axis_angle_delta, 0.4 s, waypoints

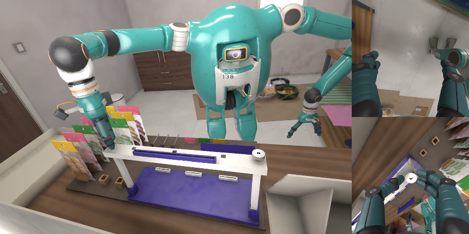R 525 -460 1021, 0 -1 -100, -87 -50 1, 25, tips 0 -21 145, 12 21 146, -12 20 146. L 117 364 589, 0 0 -100, -1 -100 0, 126, tips 0 75 145, 12 -74 147, -12 -74 147. Base. Camera 909 -218 1298, -85 -10 -52, -1 98 -18

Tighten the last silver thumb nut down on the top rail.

right position: -0.1 0.0 0.0; rotation: 0.00 0.01 1.00 3.0; gripper: 3.0; thumb: 0.0 -0.3 0.0; index: 0.0 0.2 0.1; middle: 0.0 0.3 0.0
left position: 0.0 0.0 0.0
